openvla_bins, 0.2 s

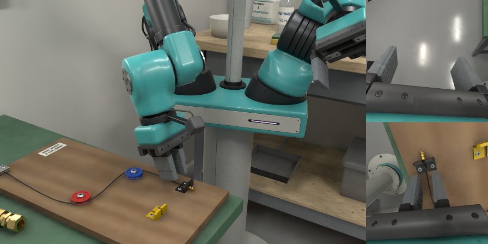R -20 94 732, 25 95 21, -60 32 -74, 20. L 289 -90 658, -14 88 -46, -67 25 70, 94. Camera 428, 0 -91 -41

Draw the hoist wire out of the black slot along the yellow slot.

130 132 129 128 128 128 54 128 128 128 128 128 128 255
